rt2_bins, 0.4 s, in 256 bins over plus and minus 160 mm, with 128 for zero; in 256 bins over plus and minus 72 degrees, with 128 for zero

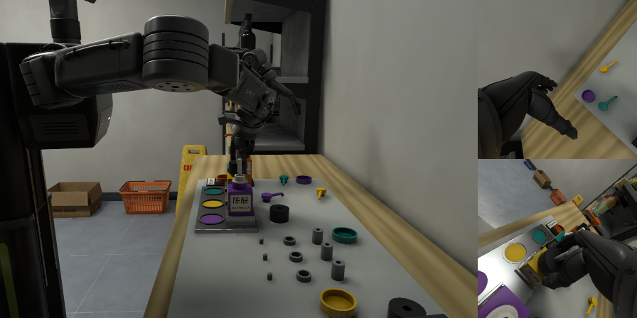R 462 -110 993, -1 -2 -100, -3 100 -2, 54, tips 13 6 104, 20 73 105, 5 73 105, -8 33 55, -18 33 49. L 662 129 1092, 1 0 -100, -92 40 0, 81, tips 13 10 103, 18 -89 104, 3 -90 105, -11 -90 102, -24 -88 86. Base. Camera 275 -942 1217, 21 95 -24, 98 -22 0

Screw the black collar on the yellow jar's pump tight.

0 127 128 128 129 128 195 82 128 128 128 128 128 128 128 128 128 128 128 128 128 128 128 128 128 128 128 128 128 0 128 128 128 128 128 128 128 128 128 128 128 128 128 128 128 128 128 128
